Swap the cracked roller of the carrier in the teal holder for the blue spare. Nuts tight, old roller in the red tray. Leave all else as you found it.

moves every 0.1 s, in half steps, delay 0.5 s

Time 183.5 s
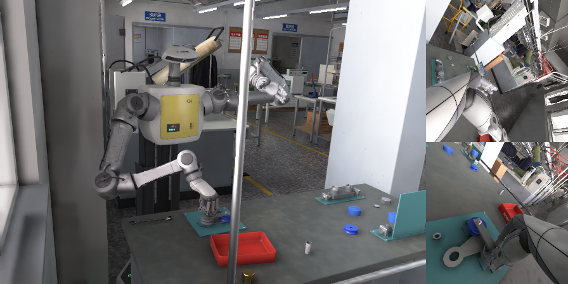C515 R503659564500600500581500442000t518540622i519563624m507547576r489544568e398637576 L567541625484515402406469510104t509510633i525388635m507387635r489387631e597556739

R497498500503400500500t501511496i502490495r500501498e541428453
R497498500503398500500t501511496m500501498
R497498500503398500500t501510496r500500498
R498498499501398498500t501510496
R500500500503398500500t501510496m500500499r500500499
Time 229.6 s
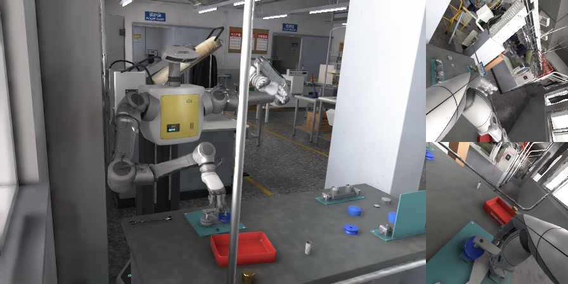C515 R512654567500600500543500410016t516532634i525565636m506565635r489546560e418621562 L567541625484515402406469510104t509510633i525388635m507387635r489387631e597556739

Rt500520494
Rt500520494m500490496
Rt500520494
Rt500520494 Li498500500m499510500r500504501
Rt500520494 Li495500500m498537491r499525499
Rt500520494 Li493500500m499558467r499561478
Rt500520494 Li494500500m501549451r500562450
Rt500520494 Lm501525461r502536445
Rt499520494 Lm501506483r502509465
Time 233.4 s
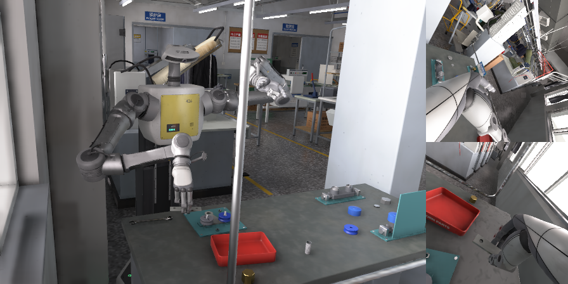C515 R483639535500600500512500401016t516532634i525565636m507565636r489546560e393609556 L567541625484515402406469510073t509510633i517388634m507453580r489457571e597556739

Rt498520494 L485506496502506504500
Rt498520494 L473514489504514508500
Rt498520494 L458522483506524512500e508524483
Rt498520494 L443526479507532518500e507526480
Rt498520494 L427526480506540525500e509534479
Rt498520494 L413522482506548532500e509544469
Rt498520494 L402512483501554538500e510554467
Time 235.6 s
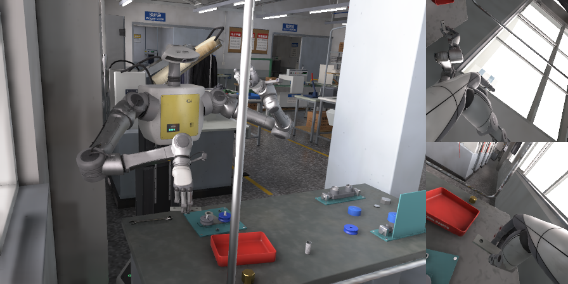C515 R483639535500600500512500401016t516532634i525565636m507565636r489546560e393609556 L538513608465410472549458576074t509510633i517388634m507453580r489457571e595602702

Rt498520494 L435746365588508529500e440552440
Rt498520494 L408750397590516523500e444540445
Rt498520494 L405736430590522523500e452528451
Rt498520494 L419716461587524528500e462518458
Rt498520494 L435692486581524532500e471510465
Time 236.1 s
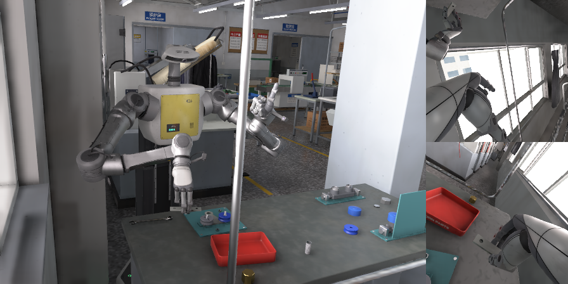C515 R483639535500600500512500401016t516532634i525565636m507565636r489546560e393609556 L554552564517431429564454561074t509510633i517388634m507453580r489457571e581621684

Rt498520494 L445666506577522534500e479504469
Rt498520494 L446636522570522533500e482500471
Rt498520494 L442610534561522532500e482500474
Rt498520494 L438588541555524530500e481502475
Rt498520494i499490496 L440570545549524528500e483502477
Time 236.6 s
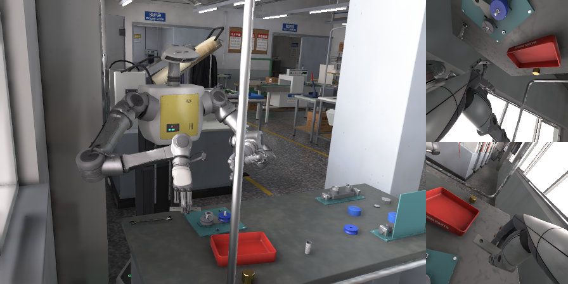C515 R483639535500600500512500401016t516532634i525565636m507565636r489546560e393609556 L532614545509502400583445506074t509510633i517388634m507453580r489457571e568630673

Rt498520494 L444550543541522526500e484500478
Rt498520494 L454534540533520523500e486498482
Rt498520494i498491497 L459522537527518521500
Rt498520494 L469514531522516517500
Rt498520494 L477508523516512512500
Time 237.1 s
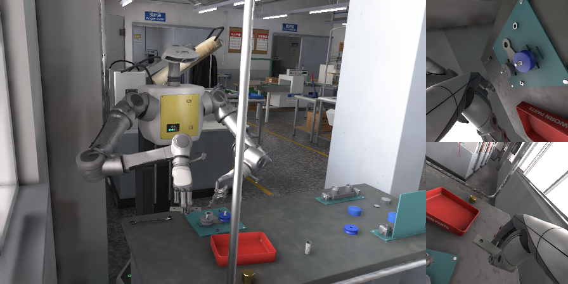C515 R483639535500600500512500401016t516532634i526565636m507565636r489546560e393610556 L515645554481551416591477466074t509510633i517388634m507453580r489457571e563632668

Rt498520494i499491497 L485504516510508507500
Rt498520494 L492500511505504504500
Rt498520494
Rt498520494 L500498503
Rt498520494
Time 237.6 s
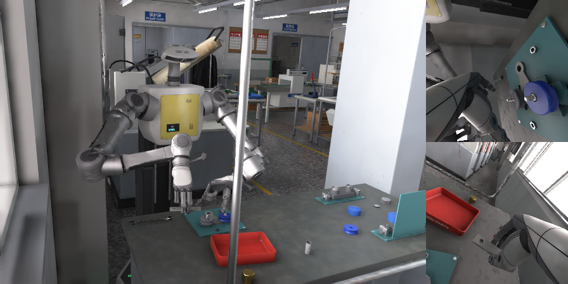C515 R483639535500600500512500401016t515532634i526565635m507565636r489546560e393609556 L505651563461563433587500450074t509510633i517388634m507453580r489457571e560632666

Rt498520494
Rt498520494
Rt498520494
Rt498520494 L499496504
Rt498520494 L501496506
Rt498520494
Rt499520494
Rt499520494
Rt499520494
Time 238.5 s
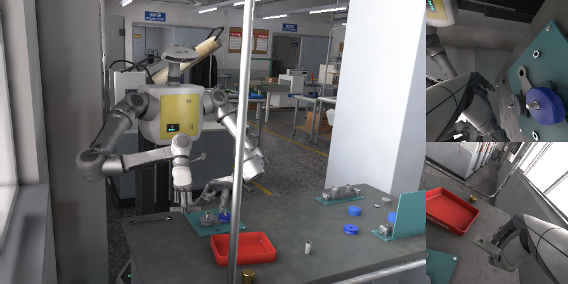C515 R483639535500600500512500401016t515532634i527565635m507565636r489546560e393609556 L503652564458564436586504448074t509510633i517388634m507453580r489457571e560632665

Rt499520494
Rt499520494
Rt499520494
Rt499520494
Rt499520494
Rt499520494
Rt499520494
Rt499520494
Rt499520494
Rt499520494
Rt499520494
Rt499520494
Rt499520494
Rt499520494
Rt499520494
Rt499520494i498491497
Rt500520494
Rt500520494
Rt500520494
Rt500520494
Rt500520494
Rt500520494
Rt500520494
Rt500520494
Rt500520494
Rt500520494
Rt500520494
Rt500520494
Rt500520494 Lt500498501i499502501
Rt500520494 L500502503t501494500i500508501
Rt500520494 L499506502500498500500t502491501i500512501
Rt500520494 L498512503t502490500i500512500
Rt500520494 L499518504i500510500
Rt500520494 L500520503i500505500
Rt500520494 L500520503t501498499i500505500
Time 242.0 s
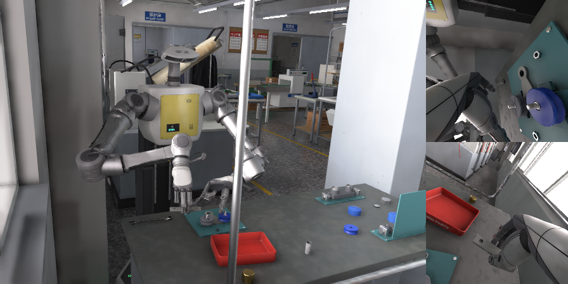C515 R483639535500600500512500401016t515532634i526565635m507565636r489546560e393609556 L503652565458564436586504448070t509509633i516391635m507453580r489457571e560632666

Rt500520494 L500520503t501496500
Rt500520494 L500520503t501494500
Rt500520494 L500520503500502500500
Rt500520494 L500522503t500499500i500501500
Rt500520494 L500518503t500495500i500506500m500500499r500500499
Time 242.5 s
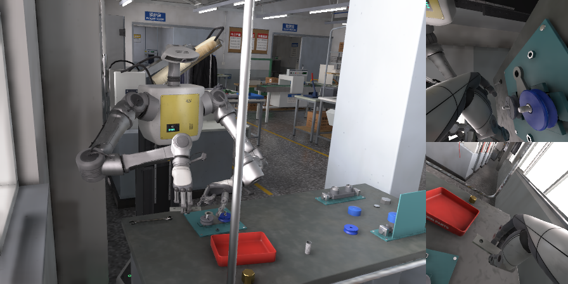C515 R483639535500600500512500401016t515532634i526565635m507565636r489546560e393609556 L503657565459564436586504449052t511498634i516406635m507453580r489457571e558634666

Rt500520494 L500514503t500498500i499500500m501500500r501500500
Rt501520494 L499510504t500497500i500502500m500500499r501500500
Rt501520494 L498508503t500500501i500497500m500500501r500500501
Rt501520494 L499504502t500500501
Rt501520494 Lt500501500
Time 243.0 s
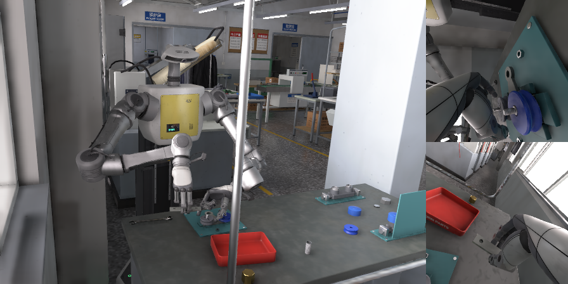C515 R483639535500600500512500401016t515532634i526565635m507565636r489546560e393609556 L503663565458564436585504448044t512492634i516410635m507453580r489457571e557636667

Rt501520494 Lt500500499
Rt501520494 L500498503
Rt501520494
Rt501520494
Rt501520494 Lt500501500i500501500
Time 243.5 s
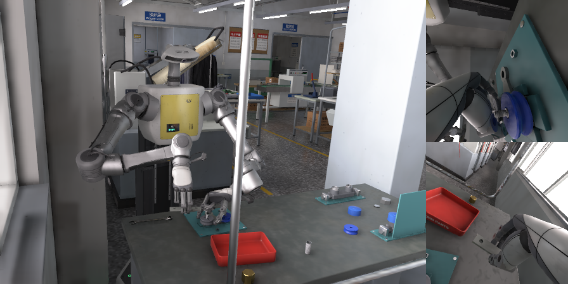C515 R483639535500600500512500401016t515532634i526565635m507565636r489546560e393609556 L503665565458564436585504448043t512490634i516409635m507453581r489457572e556636667

Rt501520494 Lt500497500i500504500
Rt501520494 Lt501496500i500505500
Rt501520494 Li500505500
Rt501520494 Lt500497500i500505500
Rt501520494 Lt500497500i500505500
Rt501520494 Li500505500
Rt501520494 Li500501500
Rt501520494 Lt500498500
Rt501520494 Li501505499m500500499r500500499
